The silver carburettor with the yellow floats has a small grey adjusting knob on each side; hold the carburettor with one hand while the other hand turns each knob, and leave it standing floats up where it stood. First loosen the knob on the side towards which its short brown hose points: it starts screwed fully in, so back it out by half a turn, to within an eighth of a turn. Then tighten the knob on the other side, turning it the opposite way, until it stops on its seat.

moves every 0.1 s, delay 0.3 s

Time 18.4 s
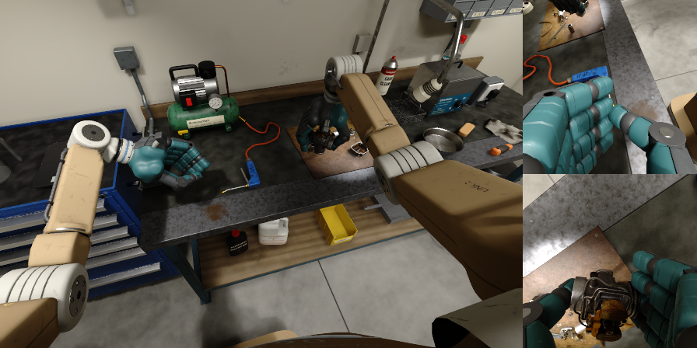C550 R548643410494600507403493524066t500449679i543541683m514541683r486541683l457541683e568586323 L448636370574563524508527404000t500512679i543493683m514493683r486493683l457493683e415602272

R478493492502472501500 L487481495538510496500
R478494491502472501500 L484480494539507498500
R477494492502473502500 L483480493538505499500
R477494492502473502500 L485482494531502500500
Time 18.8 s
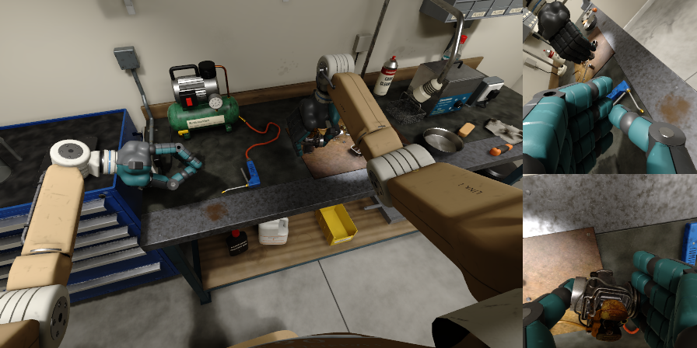C550 R539641408490599506402491482066t500449679i543541683m514541683r486541683l457541683e565587323 L444629369584541535493573432000t500512679i543493683m514493683r486493683l457493683e409606264

R476495491503472502500 L489487496521500500500
R476495491503472502500 L495492498511500500500
R478496491503473502500
R476495491503472503500
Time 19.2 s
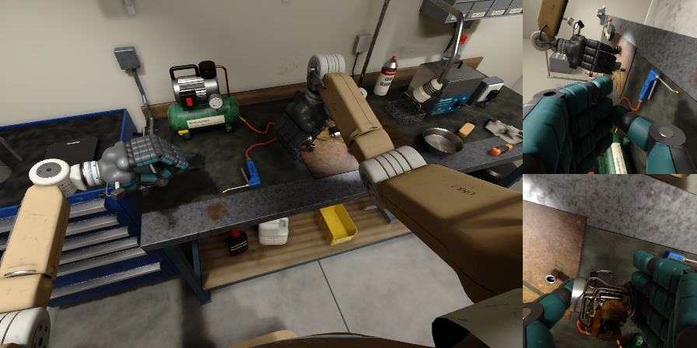C550 R530640405486599504415490448066t500449679i543541683m514541683r486541683l457541683e562588322 L439622367587522544490595472000t500512679i543493683m514493683r486493683l457493683e405608256

R476495490503472503500
R475494490503473502500
R474494490503473502500
R473495490503472503500
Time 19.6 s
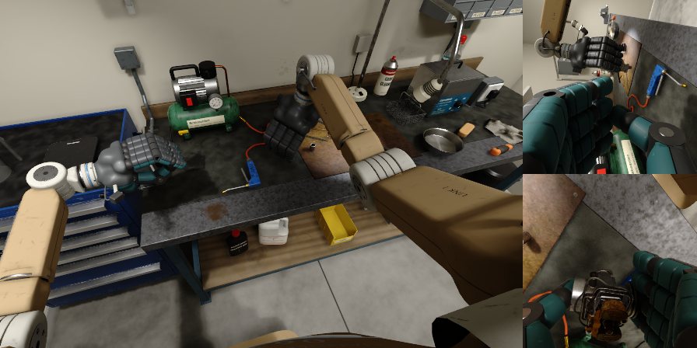C550 R519639402480598501450490414066t500449679i543541683m514541683r486541683l457541683e558589322 L437620367587518546490598481000t500512679i543493683m514493683r486493683l457493683e404608255

R472495489503472503500 L500498498
R471495488503472503500
R468494488503472504500
R466494489503472504500
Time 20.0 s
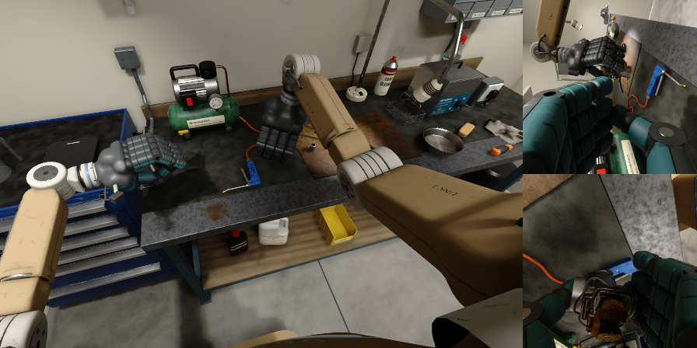C550 R507638398477597496489494401066t500449679i543541683m514541683r486541683l457541683e552589322 L437620367587518546490598481000t500512679i543493683m514493683r486493683l457493683e404608255

R464494488503473504500
R461493486502473504500
R460494485502474504500
R466494488502479503500
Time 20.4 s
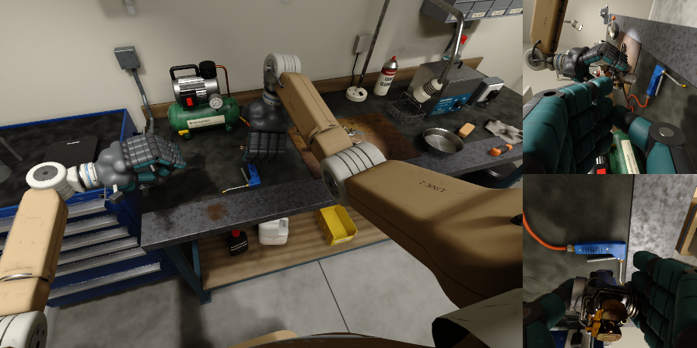C550 R495637394475596491527498404066t500449679i543541683m514541683r486541683l457541683e543586323 L437620367587518546490598481000t500512679i543493683m514493683r486493683l457493683e404608255

R477495490501486503500
R489495494501493502500
hold
hold
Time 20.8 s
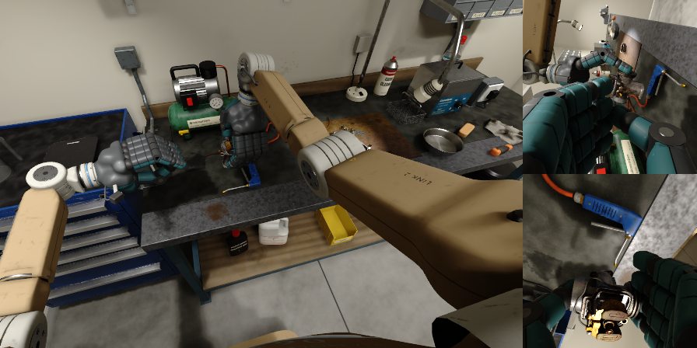C550 R479636389475595484560502420066t500449679i543541683m514541683r486541683l457541683e532581324 L438620367587518546490598481000t500512679i543493683m514493683r486493683l457493683e405608255

hold
hold
hold
L502498499
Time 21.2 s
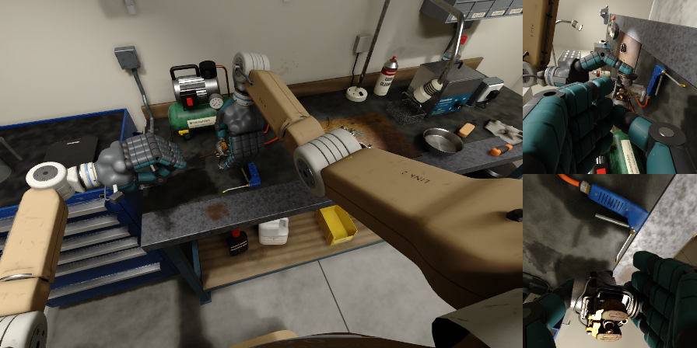C550 R475635388474595483565504424066t500449679i543541683m514541683r486541683l457541683e530579324 L438620367587518546490598481000t500512679i543493683m514493683r486493683l457493683e404609255

hold
L503498499
R502497497500499500500
hold
hold
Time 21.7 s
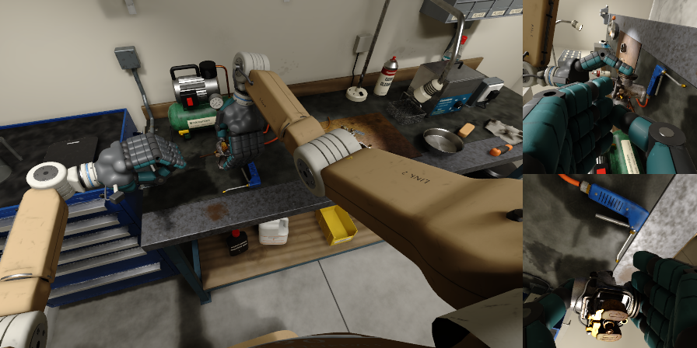C550 R475635388474595483565504424066t500449679i543541683m514541683r486541683l457541683e530580324 L438620367587518546490598481000t500512679i543493683m514493683r486493683l457493683e405609255

L505500501506502503500
L510502503514504507500
L515504506522507510500
L519506508527509513500
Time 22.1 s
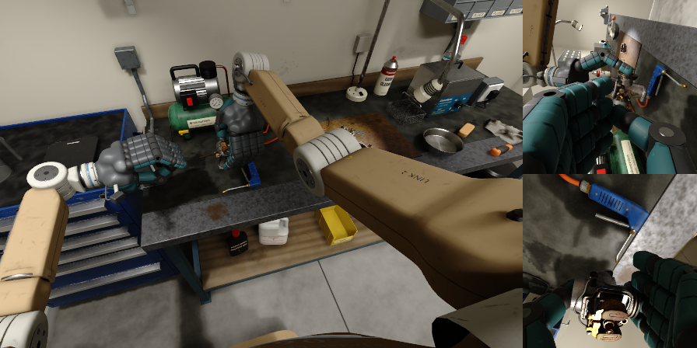C550 R475635388475595483565504424066t500449679i543541683m514541683r486541683l457541683e530579324 L438620367587518546490598481000t500512679i543493683m514493683r486493683l457493683e405609255

L521506510530509515500
L521507509531509515500
L517505507527508513500
L514503505520506511500
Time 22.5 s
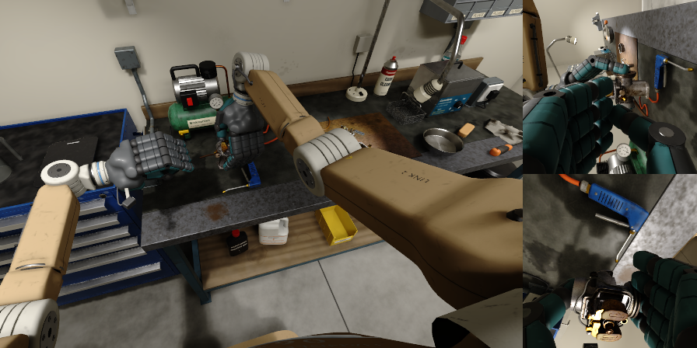C550 R475635388475595483565504424066t500449679i543541683m514541683r486541683l457541683e530579324 L443623370589517543476597512000t500512679i543493683m514493683r486493683l457493683e408607261

L509501502512504507500
L504499499505502503500
L501498498501500501500
hold
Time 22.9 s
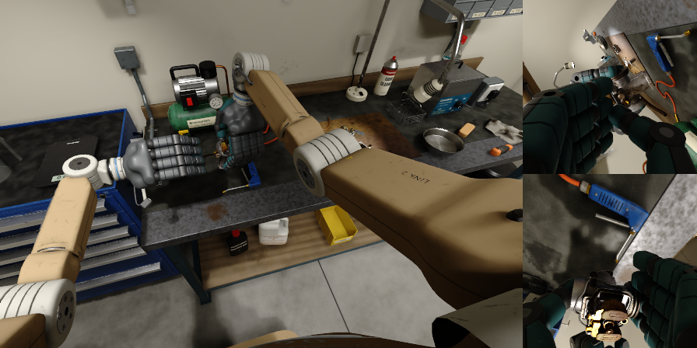C550 R475636388475595483565504424066t500449679i543541683m514541683r486541683l457541683e530579324 L450626374590518539463578550000t500512679i543493683m514493683r486493683l457493683e412605267

hold
L506505502
L513515507500499500500
R502497498 L518516509
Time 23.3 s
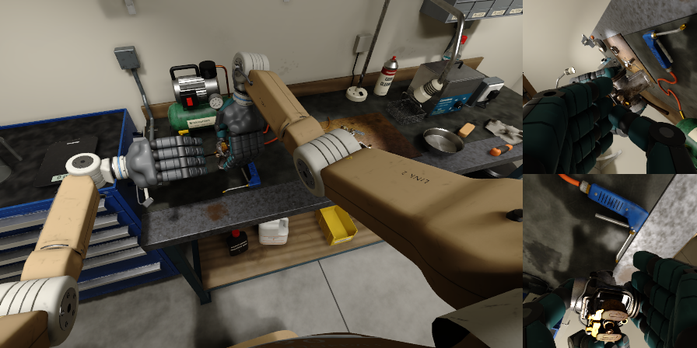C550 R475636388475595483565504424066t500449679i543541683m514541683r486541683l457541683e530579324 L451626374591519538462575554000t500512679i543493683m514493683r486493683l457493683e413605267

L517509507
L516502504
L515502502
L516501502
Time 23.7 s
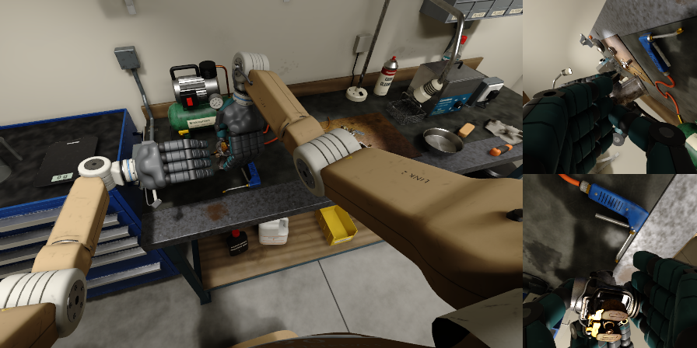C550 R475635388475595483565504424066t500449679i543541683m514541683r486541683l457541683e530579324 L454631377590518538462575554000t500512679i543493683m514493683r486493683l457493683e416603271

L518502502
L520504503
L523505504t500495499i500501500m500502500r500501500l500501500
L522504503496499499500t500488495i500505499m500505499r500505499l500505499
